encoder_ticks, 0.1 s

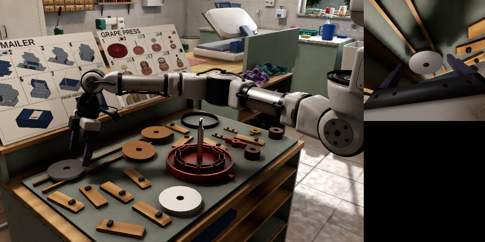R joints 13 90 -87 58 -84 78 -29, 892 251 949, 8 27 -96, -96 27 0, 110. Torso joints 669. Base. Camera 94 712 1412, 61 -70 -37, -75 -66 2
2191,3067,1061,2712,1091,2936,1716,110,669,0,0,2048

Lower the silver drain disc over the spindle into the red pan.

2185,3065,1062,2702,1092,2935,1699,110,669,0,0,2048
